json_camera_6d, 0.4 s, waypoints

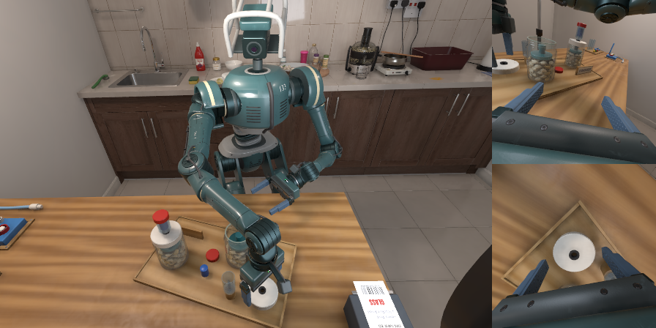R 44 324 664, 3 80 59, -73 43 -54, 101. L 60 128 879, -85 47 -25, -49 -50 71, 110. Base. Camera 705, -3 -81 -59
{"right": {"position": [0.044, 0.324, 0.664], "rotation": [0.686, 0.412, -0.600, -0.727, 0.427, -0.538], "gripper": 0.101}, "left": {"position": [0.060, 0.128, 0.879], "rotation": [-0.206, -0.724, -0.658, -0.494, -0.504, 0.709], "gripper": 0.110}, "base": [0.000, 0.000, 0.000]}

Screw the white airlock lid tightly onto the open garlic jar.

{"right": {"position": [0.045, 0.347, 0.681], "rotation": [0.685, 0.411, -0.602, -0.728, 0.424, -0.539], "gripper": 0.101}, "left": {"position": [0.060, 0.128, 0.879], "rotation": [-0.206, -0.724, -0.658, -0.491, -0.505, 0.710], "gripper": 0.110}, "base": [0.000, 0.000, 0.000]}
